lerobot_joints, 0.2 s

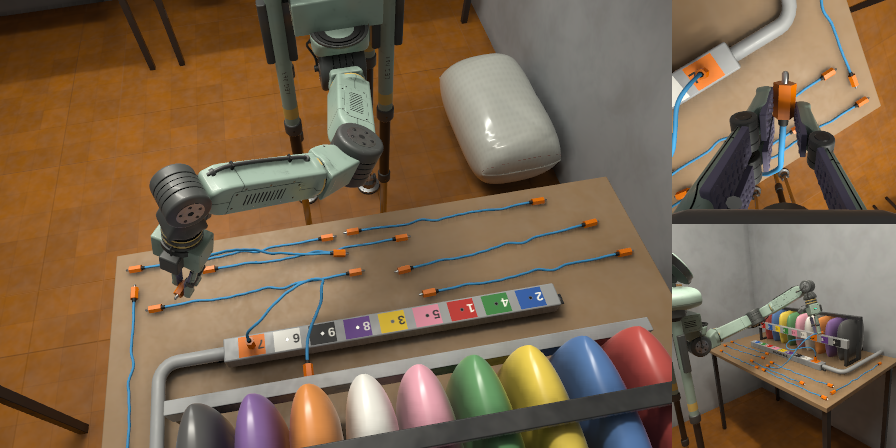R joints 0 101 63 63 -93 -104 -38, 747 -369 257, 2 -27 -96, -48 -85 22, 17. Torso joints 598. Base. Camera 1200 -120 1078, -53 4 -85, 16 99 -5
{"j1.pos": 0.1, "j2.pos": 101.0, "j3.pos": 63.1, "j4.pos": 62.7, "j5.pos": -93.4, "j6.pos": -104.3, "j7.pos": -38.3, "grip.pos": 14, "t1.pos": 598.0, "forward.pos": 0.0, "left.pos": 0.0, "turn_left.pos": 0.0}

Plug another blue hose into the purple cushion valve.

{"j1.pos": -3.8, "j2.pos": 100.7, "j3.pos": 61.7, "j4.pos": 60.4, "j5.pos": -91.8, "j6.pos": -104.0, "j7.pos": -43.5, "grip.pos": 0, "t1.pos": 598.2, "forward.pos": -0.1, "left.pos": 0.0, "turn_left.pos": 0.0}
